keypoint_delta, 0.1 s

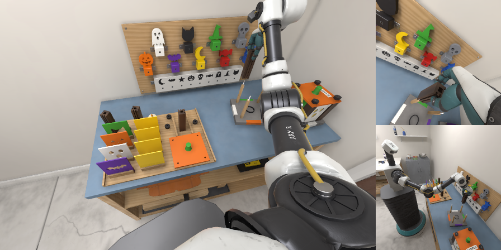R 295 328 680, -1 100 1, -3 -1 100, 27, tips 15 25 124, 24 67 125, 7 67 125, -10 43 56, -22 42 51. Base. Head -29 49. Camera 642, 1 78 63, 100 -1 0

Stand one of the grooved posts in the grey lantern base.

R500513500501500515502501485t502520494i499491498m499490496r500499500l501500501 B500500500 E500499
